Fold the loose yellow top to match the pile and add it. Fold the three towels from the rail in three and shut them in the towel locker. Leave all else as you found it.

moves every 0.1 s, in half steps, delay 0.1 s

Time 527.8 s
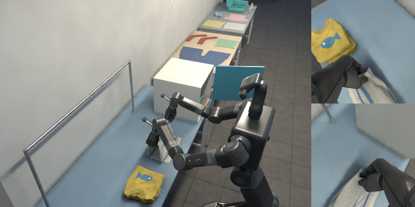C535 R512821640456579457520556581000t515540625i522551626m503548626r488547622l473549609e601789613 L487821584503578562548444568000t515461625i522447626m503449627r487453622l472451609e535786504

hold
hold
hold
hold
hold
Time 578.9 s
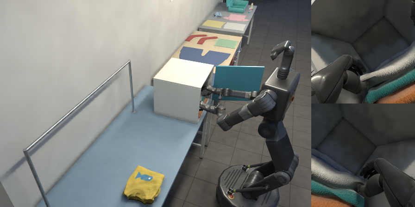C535 R600835753433567531439426528026t515526625i521567626m504567625r487568622l472570609e718810702 L578838701429563532557578475025t515473624i521433625m504433625r487433622l472431609e616799605

R517492488t500499500 L520492491i500499500l500499500
R522492488 L524492487
R525490488t500499500i500501500m500501500l500501500 L525490485t501501500i500499500m500499500r500499500l500499500
R529486486500500497500 L528488485500500497500
R531482485498500496500t500499500i500501500m500501500r500501500l500501500e546486530 L531484485497500494500i500499500m500499500l500499500e491500486
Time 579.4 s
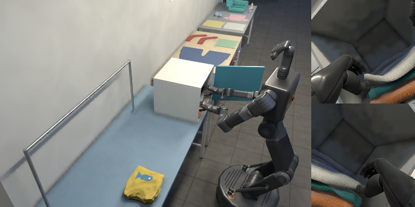C535 R604834751433567531439426527029t515525625i521569626m504569625r487570622l472572609e723811702 L583836699429563532557578474029t515475624i521431625m504431625r487430622l472429609e617801603

R535474483497500494500 L536476482497500492500t500501500
R540470480496500493500i500501500 L539468479495500490500r500499500l500499500
R546462477497500492500 L543462477495500487500
R549458474497498489500 L546458477494500486500
R554452471495498487500 L552450474492500485500
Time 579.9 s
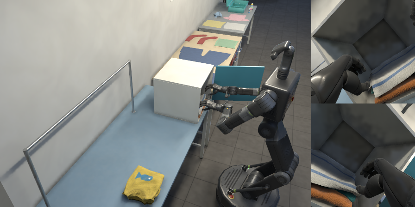C535 R613828748436571529435430529031t514524625i521570626m504570625r487571622l472573609e736805711 L592831695433568530562573472031t515476624i521430625m504430625r487429622l472427609e615801599

R559448473492500485500 L553442473491500483500e494498492
R561448470492500485500 L553438473492500482500e494496497
R559448473494500486500 L550438473494500483500
R549458474495500487500 L540448478494500486500
R538466480495500490500 L531460482495500490500
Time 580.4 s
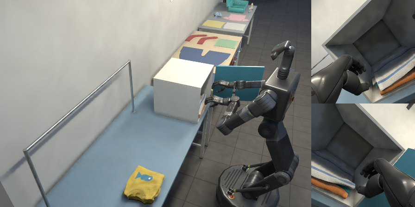C535 R627817741444579525428439532031t514524625i521570626m504570625r487571622l472573609e750790724 L605818689444579526572562468031t515476624i521430625m504430625r487429622l472427609e614801597

R519480488 L517478491
R507490496 L505490494
hold
hold
hold
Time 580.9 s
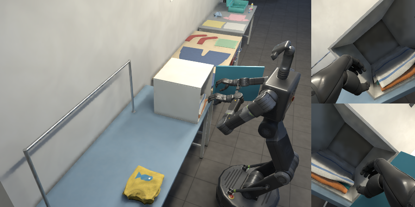C535 R633813739448582524425443534031t514524625i521570626m504570625r487571622l472573609e754785727 L609813687447582524574558466031t515476624i521430625m504430625r487429622l473427609e615802598

hold
hold
R497498500
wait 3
R487502502 L487502505
R473506508e475508504 L475506512501500501500
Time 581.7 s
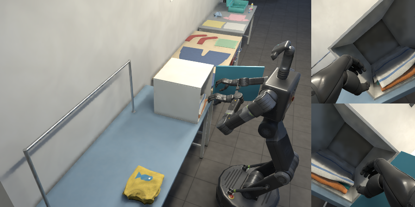C535 R632813739448582524425443534031t514524625i521570626m504570625r487571622l472573609e754785727 L609813687447581524574558467031t515476624i521430625m504430625r487429622l473427609e615802598

R454512514e458514504 L458512521502500504500
R443516520501500501500e448518503 L448516526503500506500
R434520523 L439520530503500506500
R430522525 L435522532504500507500e485486510
R430522525 L433522533503500508500
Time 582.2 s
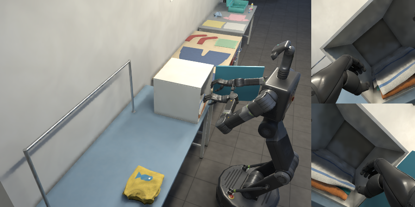C535 R622816743447582524426442533031t514524625i521570626m504570625r487571622l472573609e744788727 L599816692445579525572561467031t515476624i521430625m504430625r487429622l473427609e613800599

R431522526501500501500 L436524530503500508500
R436524525 L440524529504500507500
R439524525 L441524524503500506500
R441522522500500503500 L443524523
R441522522 L441524524501500501500e492484520
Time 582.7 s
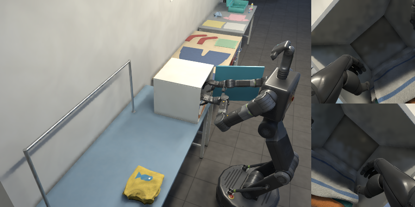C535 R605823750447581524426442533031t514524625i521570626m504570625r487571622l472573609e727793726 L583823700440575526569566469031t515476624i521430625m504430625r487429622l473427609e611797602

R443524523 L443526523
R447524521 L447524521
R455524518 L457526517
R465524514 L465524514
R478524509 L476524508
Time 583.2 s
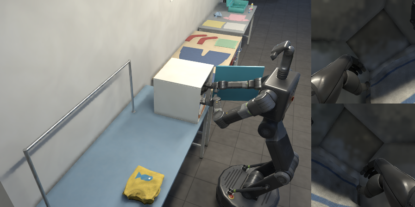C535 R591830756446581524426441533031t514524625i521570626m504570625r487571622l472573609e710794722 L569830706439575527568566469031t515476624i521430625m504430625r487429622l473427609e611794608

R483522506 L483524503
R489524503 L489524503
R490522502 L492524503
R493522502 L493522502
R494520500 L497518500
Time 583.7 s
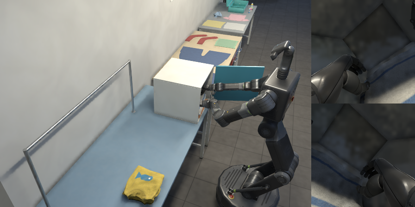C535 R587836758446581524426441533031t514524625i521570626m504570625r487571622l472573609e706796719 L566836708439575527568566470031t515476624i521430625m504430625r487429622l472427609e613794611

R499516499 L499514499
R500510497 L500510497
hold
hold
L500498497
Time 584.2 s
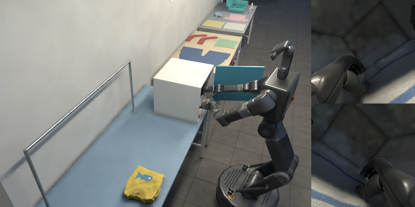C535 R587840758446581524426441533031t514524625i521570626m504570625r487571622l472573609e703797716 L565839708439575527568566469031t515476624i521430625m504430625r487429622l473427609e615795612

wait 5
R503496497
hold
hold
hold
hold
R500498497
L500500497
R500500497
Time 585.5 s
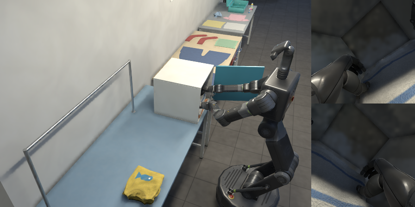C535 R587840758446581524426441533031t514524625i521570626m504570625r487571622l472573609e703797716 L565840708439575527568566470031t515476624i521430625m504430625r487429622l472427609e615795612

L501502499
R500500497
R501500499
L500498497
R501500499 L500500497
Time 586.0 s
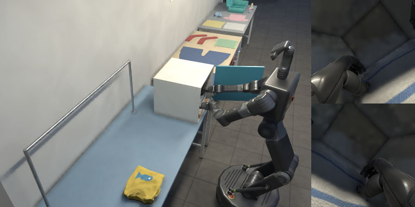C535 R587840758446581524426441533031t514524625i521570626m504570625r487571622l472573609e703797716 L565840708439575527568566469031t515476624i521430625m504430625r487429622l473427609e615795612

R500500497
hold
Rt501499500
L500500497
hold
hold
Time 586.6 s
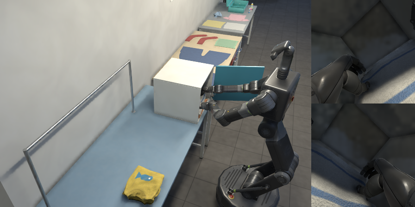C535 R587841758446581524426441533032t515524625i521570626m504570625r487571622l472573609e703797716 L565841708439575527568566470031t515476624i521430625m504430625r487429622l472427609e615795613

R500498497
Lt500501501
hold
Rt501499500
R501500499
R501502499 L501502499
R501504496 L501504499
R501504496 L501504499
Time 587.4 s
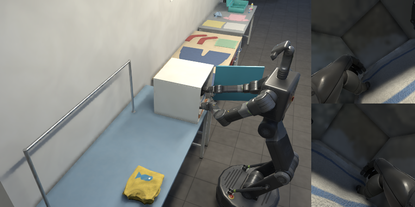C535 R587841758446581524426441533032t515523624i521570626m504570625r487571622l472573609e703798716 L565841708439575527568566470032t515477625i521430625m504430625r487429622l472427609e615795613

Lt500501499
Rt500498500 L500500497
hold
R500500497
Rt500498500
L500500497
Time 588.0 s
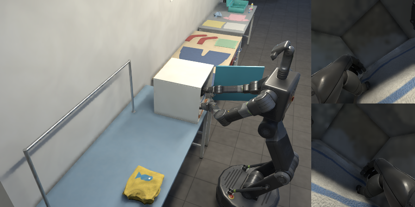C535 R587842758446581524426441533032t515523624i521570626m504570625r487571622l472573609e702798715 L565842708439575527568566469031t515476624i521430625m504430625r487429622l472427609e616795613

hold
Rt500498500 Lt500502501
R501500499
L500500497
hold
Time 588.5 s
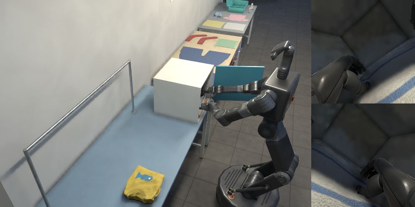C535 R587842758446581524426441533032t515523624i521570626m504570625r487571622l472573609e702798715 L565842708439575527568566469031t515476624i521430625m504430625r487429622l473427609e616795613

R500498497
R499500499 L499500499
R496500499 L496500499
R493498502t500498501 L493498502t499503501
R490498502 L490498502
R492500503 L490500502t500502500
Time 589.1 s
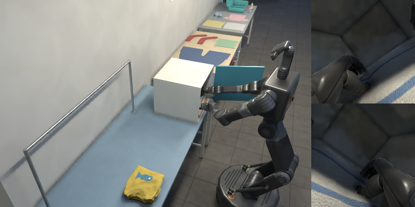C535 R586843758446581524426441533033t515523624i521570626m504570625r487571622l472573609e701798714 L564842709439575527568566469032t515477625i521430625m504430625r487429622l472427609e616795614

R490500502 L490500502
R492500503 L492500503
R490498502 L492498503
R492500503 L490500502
R492500503 L490498502t500501500
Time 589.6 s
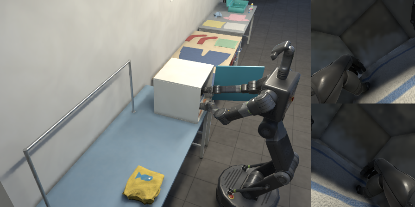C535 R584843759446581524426441533033t515523625i521570626m504570625r487571622l472573609e698797714 L562842710440575527568566469032t515477624i521430625m504430625r487429622l473427609e616794616

R492500503t500499500 L490500502
R490498502 L490498502
R492498500 L490498502
R492500500 L490498502
R493500502 L493500502
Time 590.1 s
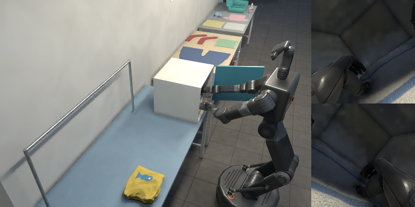C535 R582843760446581524426441533032t515523624i521570626m504570625r487571622l472573609e695795713 L560842711439575527568566470032t515477624i521430625m504430625r487429622l472427609e617793617

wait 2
Rt499499501
Lt501501501
hold
R500496497t500499500 L500496497
R501492499 L500492497
R501484499 L500484497501502501500
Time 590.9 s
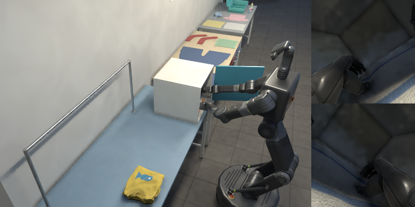C535 R581843761446581524426441533032t515524625i521570626m504570625r487571622l472573609e693795713 L559842711439575527568566469031t515476625i521430625m504430625r487429622l472427609e617792618

R501478499 L500478497t500502500
R500470500 L500472497
R501466499 L501468496t500501499
R504462498 L504464496
R508462494 L508462494t500499500
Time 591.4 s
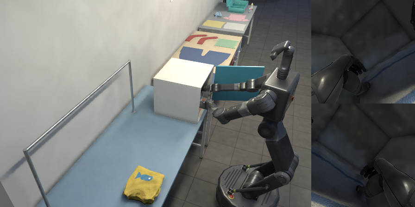C535 R581838761446581524426441533032t515523625i521570626m504570625r487571622l472573609e696793717 L559838711439575528568567469033t515478625i521430625m504430625r487429622l473427609e614792615

R518458490 L521460489
R531456482t500500499 L532458483
R543458477 L542458479
R549458474 L547458476e488506472
R556462473 L556462473e491506472
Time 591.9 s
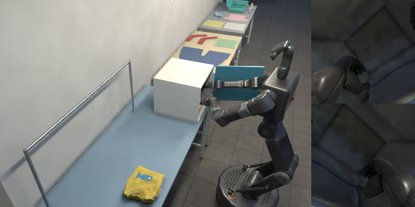C535 R586829759446581524426441533032t515523624i521570626m504570625r487571622l472573609e706792723 L564829709439574528568567469032t515477625i521430625m504430625r487429622l472427609e611793609

R560462471 L560464468
R565466468 L565466468
R571466465 L571466465
R574466462e575486516 L574466465
R572464464e574480517 L572466464499500499500
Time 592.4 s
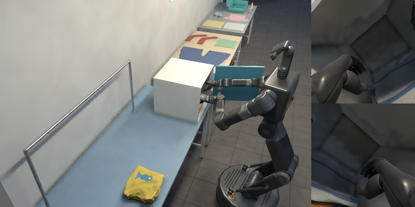C535 R601821752446581524426441533033t515523624i521570626m504570625r487571622l472573609e723792726 L579820702439574528568567469032t515477625i521430625m504430625r487429622l472427609e610796602

R574464465500500497500e573478513 L570466464497500494500e505508489
R573466467e571478509 L570466464497500492500e505508491
R575464466 L571464462495500490500e510508495
R574466468 L571466462495500490500e513512498
R573466469 L567468464497500492500e514510502
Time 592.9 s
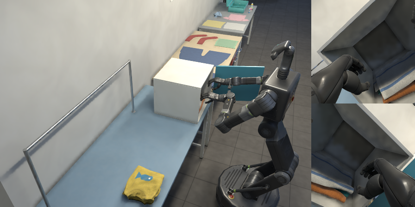C535 R619813744447581524426442533033t515523624i521570626m504570625r487571622l472573609e741787729 L596812693443578526571563468032t515477625i521430625m504430625r487429622l472427609e612799599

R564468473499500499500 L560470466496500493500
R553474476 L549476472497500494500
R539480482 L537482478
R521490489 L521490487
R508494497 L507494493499498499500
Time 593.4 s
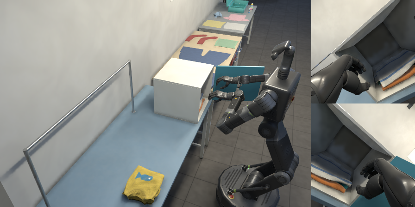C535 R634806738447582524426442534033t515523624i521570626m504570625r487571622l472573609e756779730 L611806686447581525574558466032t515477625i521430625m504430625r487429622l472427609e616802599

L499498499
hold
hold
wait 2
R498500496
hold
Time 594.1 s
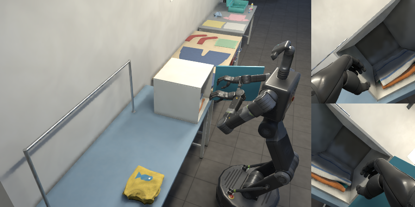C535 R635806738448582524426442534033t515523624i521570626m504570625r487571622l472573609e756779730 L611806686447582524574558466032t515477625i521430625m504430625r487429622l473427609e616802600

hold
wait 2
Rt503502501i500503500m500501500
Rt524512499i501519500m500512503r500504500l500501500
Rt546532488i503542494m500536503r499522502l497509500
Rt547551471i505559479m500565488r498542497l493523495
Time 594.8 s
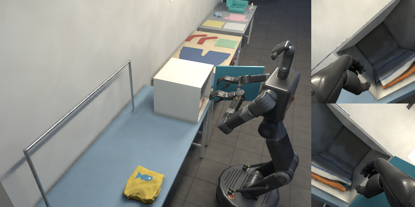C535 R635806738448582524426442534036t531529624i521583626m504578628r487573622l472573609e756779730 L611806686447582524574558466032t515477625i521430625m504430625r487429622l472427609e616802600

Rt524560458i504547477m500564477r496556485l490539484
Rt493553461i503529479m501542476r497544480l492536480
Rt488530476r498525484l496522485
Rt493509493i500500499m500500499r499513488l498510491
Rt498501500i499483511m500489509r500504496
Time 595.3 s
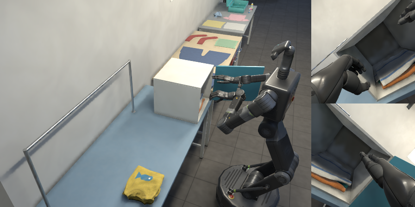C535 R635806738447582524426442534030t561601575i526641600m505650605r483636606l462617591e756779730 L611806686447582524574558466032t515477625i521430625m504430625r487429622l473427609e616802600

Rt502497502i498461514m500468515r501485508l500495504
Rt503496504i497453506m500449508r503458514l504475512
Rt504496503i498462496m500452498r503449505l506460507
Rt504497502i499478491m500469491r502460495l506460499
Rt502498500r501480494
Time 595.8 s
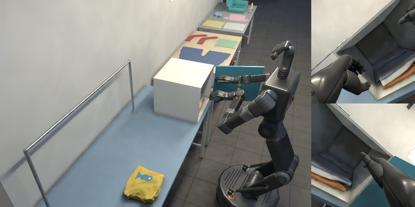C535 R635806738448582524426442534000t563598578i523590611m504597618r485600614l465595599e756779730 L611806686447582524574558466032t515477625i521430625m504430625r487429622l472427609e616802600

Rt501498501r501492496
Rr501496498l501496497
Rt500499501r500498498
Rl500498498 B499502498
B495509491
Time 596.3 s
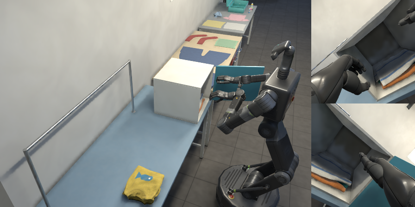C535 R635806738448582524426442534000t564596580i523580605m505584611r487579606l469569591e756779730 L611806686447582524574558466032t515477625i521430625m504430625r487429622l472427609e616802600

B489519479
B483531466
B478542455
B474551447
R497496494501500499500 B472556441
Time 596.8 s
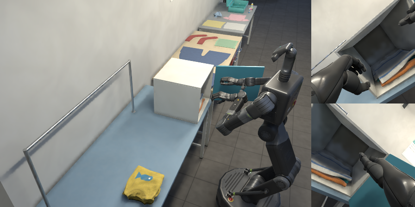C535 R644806730450582528429442540000t564596580i523580605m504584611r487578606l469569591e763779711 L616806680450582528571558460032t515477625i521430625m504430625r487429622l473427609e612802593

B471559438
B471559438
R500500503 B473555442
B475549447
B479541455
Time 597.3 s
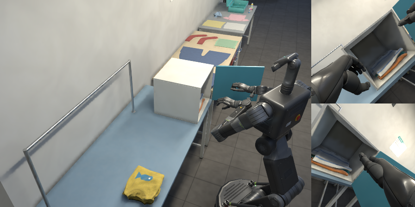C535 R661806705458582539439443554000t564596580i523580605m504584611r487578606l469569591e774779662 L623806663457582539561558445032t515477625i521430625m504430625r487429622l473427609e601802580

B483531466
B489520479
B495509491
hold
hold
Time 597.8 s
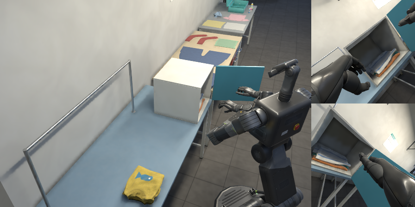C535 R667805692462582543445442561000t564596580i523580605m504584611r487578606l469569591e776779637 L625806654462582543554558439032t515477625i521430625m504430625r487429622l473427609e595802575

hold
hold
hold
hold
hold
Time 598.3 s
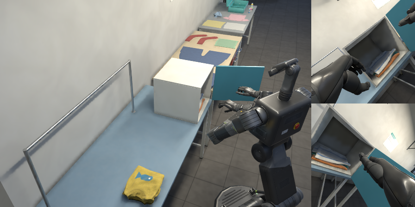C535 R668806693462582543445443561000t564596580i523580605m504584611r487578606l469569591e776779637 L625806655461582543554558439032t515477625i521430625m504430625r487429622l472427609e595802575

hold
hold
hold
hold
R502484504499502499500 L487500491
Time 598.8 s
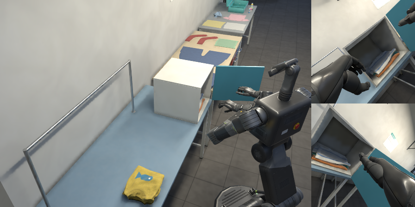C535 R668806693462582543445443561000t564596580i523580605m504584611r487578606l469569591e776779637 L625806655461582543554558439032t515477625i521430625m504430625r487429622l473427609e595802575

R506468514497504500500 L474500484500498500500
R512448528494504500500 L457502473
R517436535493506499500 L445504465500496500500e474514448
R523426546491508497500 L436504460e470514436
R526420552489510498500 L432504455500496500500e461506436
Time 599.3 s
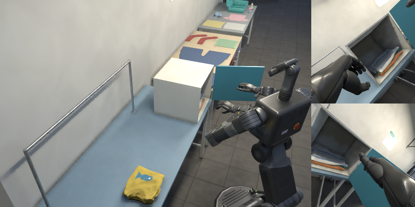C535 R670798698464583541447445564000t564596580i523580605m504584611r487578606l469569591e777773641 L619806651461582542555558440032t515477625i521430625m504430625r487429622l472427609e590802569

R529422557489510498500 L429502456500496500500e452494444
R527426559490510499500 L432506455500494500500e452490444
R530434561490510499500 L434504460e454486443
R530442564490510499500 L436504460500496500500e456484445
R533450567489510498500 L436504460500494500500e459482445
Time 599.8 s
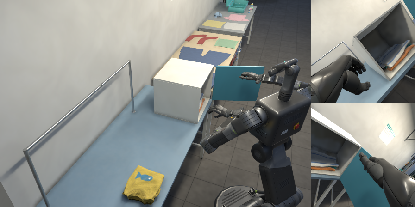C535 R677781712468587536452452573000t564596580i523580605m504584611r487578606l469569591e777761647 L603808641460582541557557441032t515477625i521430625m504430625r487429622l473427609e580802554

R532458568489510498500 L441504461e462480447
R538462577490510499500 L439502462500496500500e463476446
R542468584490510499500 L439504462500496500500e463472443
R548468592490510499500 L441504464500496500500e464470445
R550470596489510498500 L442504462500496500500e466468446
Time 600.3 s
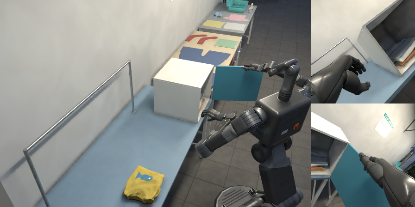C535 R687771732472591530458461582000t564596580i523580605m504584611r487578606l469569591e772756653 L586809631458582539559557444032t515477625i521430625m504430625r487429622l473427609e568795538

R550474596489510498500 L445504465500496500500e469468449
R545476592490510499500 L448502468
R541480582491512497500 L452502469500496500500
R535484571491512497500 L458502472
R527492556493510499500 L465500476500496500500
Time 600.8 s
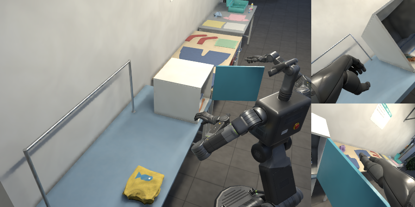C535 R698766752475594523463469588000t564596580i523580605m504584611r487578606l469569591e762754660 L575810624457582538561557445032t515477625i521430625m504430625r487429622l473427609e563789528

R521500542496506499500 L472502480
R514512526 L480500484
R510520518 L484500488
R506524508 L488498492
R504520504 L494500495
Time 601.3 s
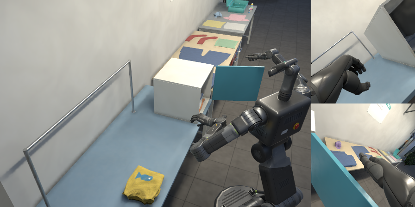C535 R703767762477595521467473590000t564596580i523580605m504584611r487579606l469569591e755753664 L569811620457582537562557446032t515477625i521430625m504430625r487429622l472427609e560784522

hold
R500502497
hold
hold
L500498497
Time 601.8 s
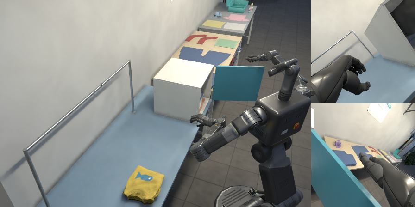C535 R703771763477595521467472590000t564596580i523580605m504584611r487578606l469569591e755754664 L568811620457582537562557446032t515477625i521430625m504430625r487429622l472427609e560784521

hold
hold
R500496497
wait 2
R500504497
R500514497
R501526496
R501532496
R500532494499500501500
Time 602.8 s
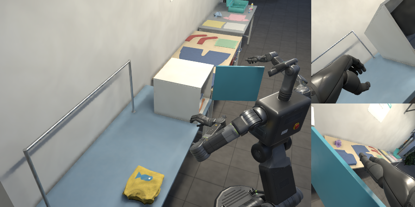C535 R703774763477595521467472590000t564596580i523580605m504584611r487579606l469569591e755755663 L568811619457582537562557446032t515477625i521430625m504430625r487429622l472427609e560784521

R498530493
R500522489
R500514486
R499506477
R498502470
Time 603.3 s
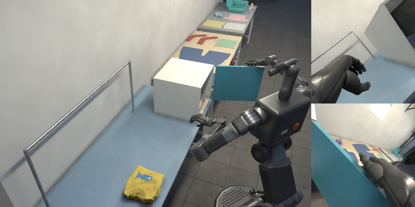C535 R703780761477595520467473591000t564596580i523580605m504584611r487578606l469569591e757758661 L568811619457582537562557446032t515477625i521430625m504430625r487429622l473427609e560784521

R497500462
R499496458
R498496452499498499500
R498496449
R495498446
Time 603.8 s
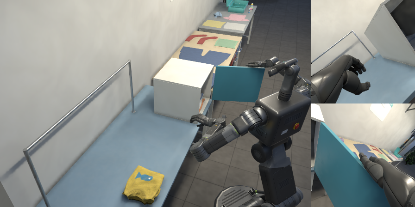C535 R703781752477595520467473590000t564596580i523581605m504584611r487579606l469569591e764759657 L568811619457582537562557446032t515477625i521430625m504430625r487429622l473427609e560784521

R494498445500498500500
R491498442500496500500e540486475
R490496438500494500500
R487496435500494500500
R482498434500494500500
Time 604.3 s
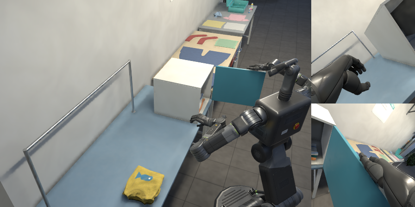C535 R701781738477595520464473589000t564596580i523581605m504584611r487579606l469569591e773757652 L568811619457582537562557446032t515477625i521430625m504430625r487429622l472427609e560784521

R478498436500494500500
R475498439499492501500
R474498443499492501500
R473496444500490500500
R471496443499490499500
